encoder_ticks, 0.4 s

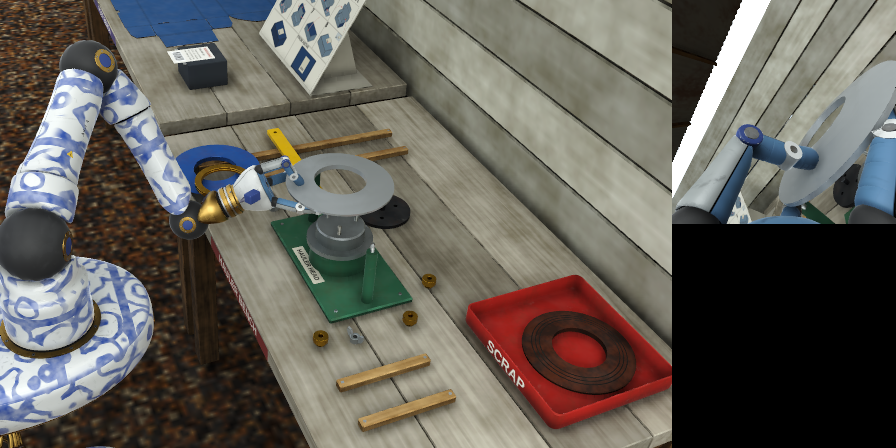R joints -66 59 -40 132 -125 89 23, 562 114 251, 91 -14 40, 39 -6 -92, 123, tips 0 25 108, 67 61 142, -69 60 141. Torso joints 496. Base. Camera 81 -1032 1063, 34 72 -61, 92 -39 6
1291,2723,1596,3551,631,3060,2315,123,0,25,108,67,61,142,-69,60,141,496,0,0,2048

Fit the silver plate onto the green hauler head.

1320,2783,1637,3523,645,3061,2342,108,0,32,87,64,37,149,-66,38,149,496,0,0,2048
